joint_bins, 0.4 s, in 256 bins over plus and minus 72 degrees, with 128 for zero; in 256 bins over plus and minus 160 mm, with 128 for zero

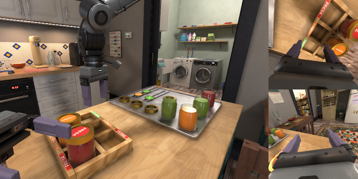R joints 27 27 -67 48 13 40 -134, 582 -138 172, 66 74 -10, 75 -66 0, 94. L joints 67 9 -118 91 -58 -23 23, 323 21 142, 0 -1 -100, 53 -85 0, 76. Torso joints 724. Base. Camera 809 -109 330, -81 50 -30, 52 86 1

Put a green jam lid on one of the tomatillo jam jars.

128 128 128 128 128 128 128 254 130 149 113 148 144 119 92 207 128 128 128 128
